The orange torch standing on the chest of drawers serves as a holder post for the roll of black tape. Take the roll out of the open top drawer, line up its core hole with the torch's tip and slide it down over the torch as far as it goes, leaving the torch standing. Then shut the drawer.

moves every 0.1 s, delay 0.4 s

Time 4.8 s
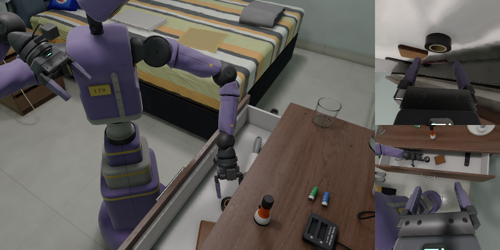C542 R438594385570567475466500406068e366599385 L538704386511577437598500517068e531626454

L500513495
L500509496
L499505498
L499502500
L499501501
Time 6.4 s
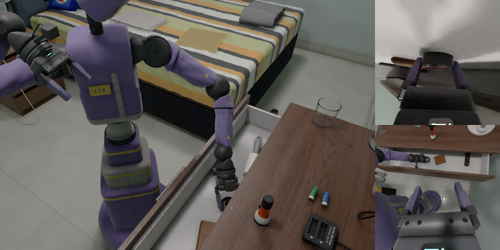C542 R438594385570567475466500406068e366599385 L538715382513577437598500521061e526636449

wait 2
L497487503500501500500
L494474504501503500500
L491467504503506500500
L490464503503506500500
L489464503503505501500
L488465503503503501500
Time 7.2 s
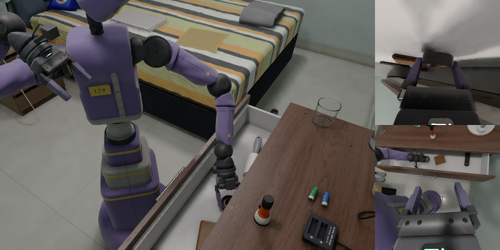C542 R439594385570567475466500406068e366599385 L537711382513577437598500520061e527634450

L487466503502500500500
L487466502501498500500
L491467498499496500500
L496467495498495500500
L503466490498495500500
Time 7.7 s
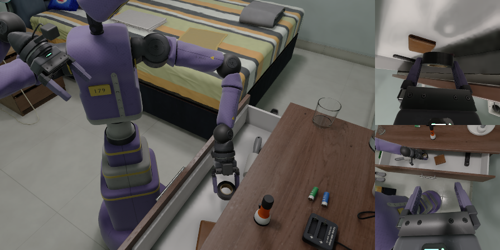C542 R438594385570567475466500406068e366599385 L532692384508581441599500512061e534618453

L509463486498495500500
L514459481497494499500
L519456478496492499500
L521456476497492499500
L522459475497493499500
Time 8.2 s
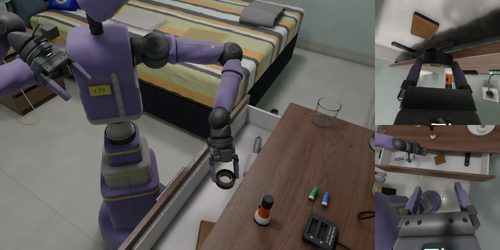C542 R438594385570567475466500406068e366599385 L531674381512580441598500520061e535610458

L521469475498494499500
L518480477499495499500
L514488481
L509494486500499500500e498500481
L504497493e498500488
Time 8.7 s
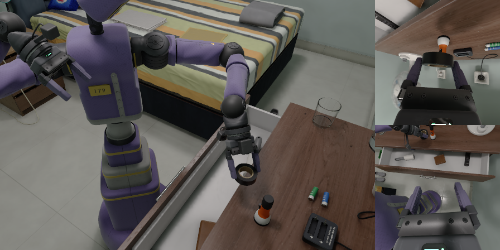C542 R438594385570567475466500406068e366599385 L542652368521577439594500533061e535609454

L500498498e499501494
hold
hold
L504499492
L509500483
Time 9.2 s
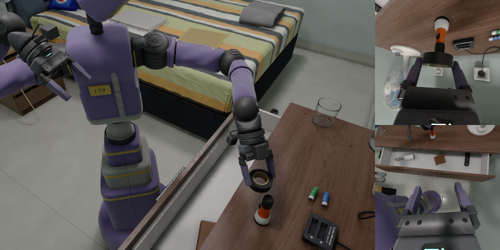C542 R438594385570567475466500406068e365599385 L548647359523577440593500536061e534610445

L509501481
L507502485
L504504491
L501507496
L499509499
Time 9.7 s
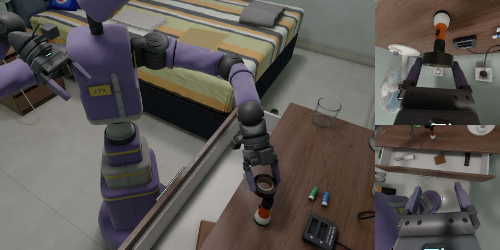C542 R438594385570567475466500406068e366599385 L551648354523577440593501536061e533611440

L498510501
L498511502
L497513502
L496515502
L497516503
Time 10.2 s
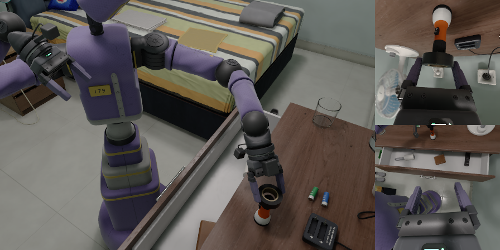C542 R438594385570567475466500406068e366599385 L553652350523577440593500536061e532613435

L498516503
L498516502
L499515501
L499514500
L500512500
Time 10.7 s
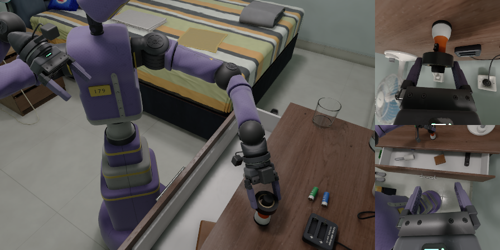C542 R438594385570567475466500406068e366599385 L552661351523577440593500536061e531616435

L501510500
L500507500
L499503501
hold
L498500501
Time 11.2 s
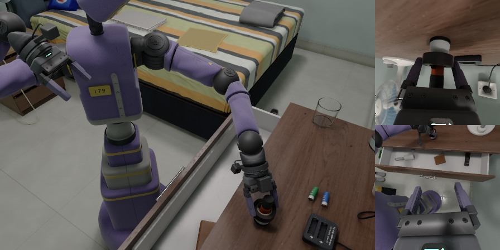C542 R438594385570567475466500406068e366599385 L553669350523577440593500536061e530619433

hold
hold
L498500501500500500510
hold
hold
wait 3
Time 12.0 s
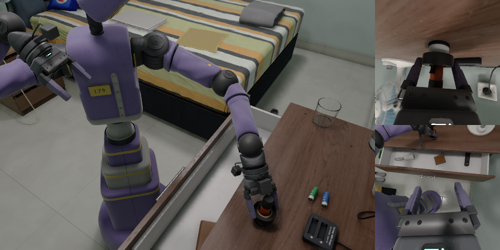C542 R438594385570567475466500406068e366599385 L553671350523577440593500536061e529620432

hold
hold
L495496510
L491494520
L488493529
L484493535500499500500
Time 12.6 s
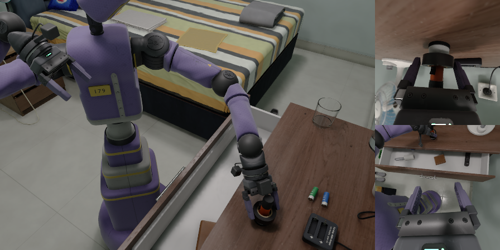C542 R438594385570567475466500406068e366599385 L553671350523577440593500536068e529620432

L474497536500496500500
L464502535501492500500
L457506532501489500500
L454509529501487501500
L454511527501486501500
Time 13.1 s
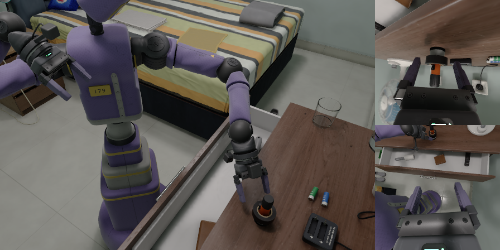C542 R439594385570567475466500406068e366599385 L547668363524576440593500538068e533616444

L453512526501486501500e496514485
L452512525501486501500e493521480
L452511525501486500500
L453512525501485500500
L454513524500485501500
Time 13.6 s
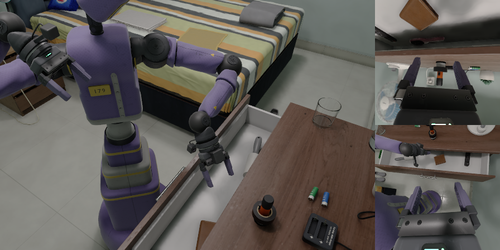C542 R438594385570567475466500406068e366599385 L524673379536578448582500558068e534617451

L459515522500487501500
L466516518500490500500
L477517512500493499500
L486518507500495499500
L494519503499497499500e490509496
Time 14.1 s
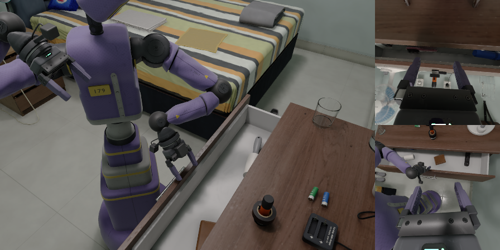C542 R438594385570567475466500406068e366599385 L499680392548578460563501577068e526633439

L499518500499498499500e494504497
L500510499
L500503501
hold
hold
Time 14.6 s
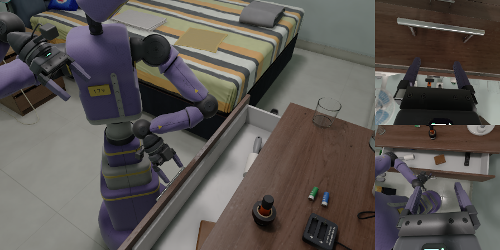C542 R438594385570566475466500406068e366599385 L490690396554577465555500584068e516644434

hold
hold
hold
L501500500
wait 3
L504499499
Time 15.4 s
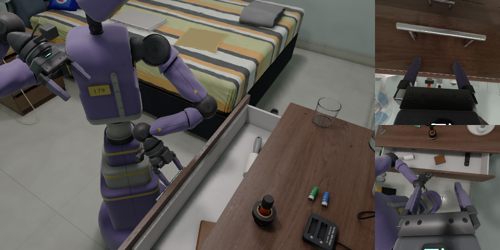C542 R438594385570566475466500406068e366599385 L490692396554577465554500584068e515645434

L509499496
L511499494
L511499493
L520499487
L530499481
L540499475
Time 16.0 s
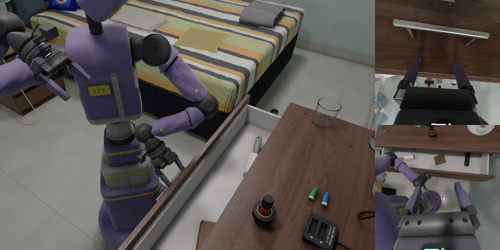C542 R438594385570566475466500406068e366599385 L493692395554577465554500584068e517644435

L544499472
L546499471
L545498472
L545497473
L544497474e504490493
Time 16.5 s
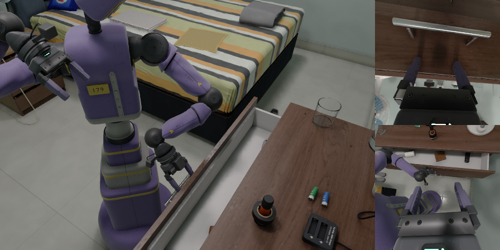C542 R438594385570566475466500406068e366600384 L502692388553578466554500584068e521639436

L539497477e502492492
L531497482e499495493
L522497488
L517497491
L514498493
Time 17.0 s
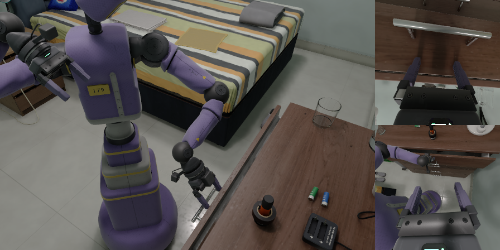C542 R438594385570566475466500406068e366600384 L524692374553578466554500584068e525633435

L512498494
hold
L508498497
hold
hold
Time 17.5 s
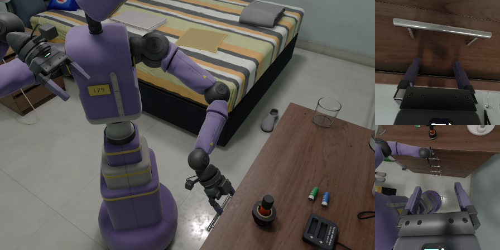C542 R438594385570566475466500406068e366599385 L535692367553578466554500584068e524631432

L497495505
L484490512
L471485520
L467480523
L472482519
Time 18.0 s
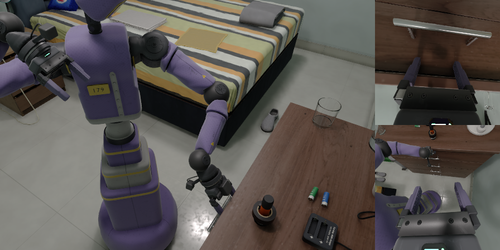C542 R438594385570566475466500406068e366599384 L535692367552578466554500584068e524631432

R499499501 L481488513500500499500
L490494506
hold
hold
R499500502
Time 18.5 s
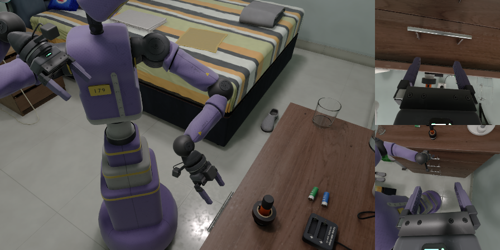C542 R438594385570566475466500406068e365599385 L522684376554577465554500584068e527630436

hold
hold
R499499501
hold
hold
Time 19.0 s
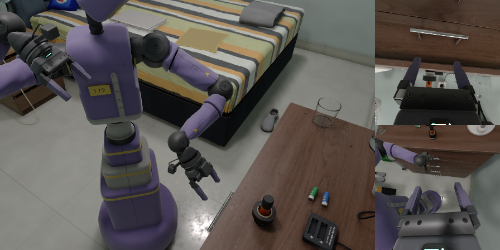C542 R438594385570567475466500406068e366599385 L520683377554576465554500584068e527630437

hold
hold
hold
hold
hold
